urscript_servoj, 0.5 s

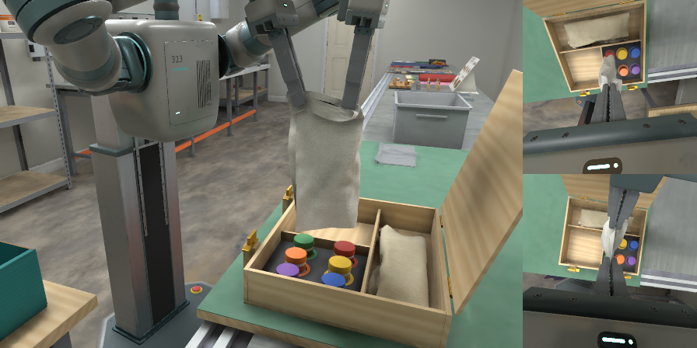R joints 110 44 -77 125 -82 96 -109, 524 -179 335, 34 7 -94, 19 -98 -1, 3. L joints 114 -12 -96 48 -59 100 -107, 611 -163 335, -12 -2 -99, 19 -98 -1, 2. Torso joints 667. Base. Camera 824 -808 447, -48 81 -35, 86 52 1
servoj([1.9172, 0.7753, -1.3473, 2.1858, -1.4378, 1.6827, -1.8966]) # right
rq_move(249) # right
servoj([1.9873, -0.2076, -1.6673, 0.8458, -1.0329, 1.7460, -1.8719]) # left
rq_move(250) # left
set_torso([0.667])
set_base([0.000, 0.000, 0.0000])

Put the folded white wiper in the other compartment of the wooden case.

servoj([1.9018, 0.8599, -1.3589, 2.1947, -1.4601, 1.6695, -1.9775]) # right
rq_move(251) # right
servoj([1.9695, -0.3207, -1.6774, 0.6726, -1.0577, 1.7598, -1.9314]) # left
rq_move(253) # left
set_base([0.000, 0.000, 0.0001])
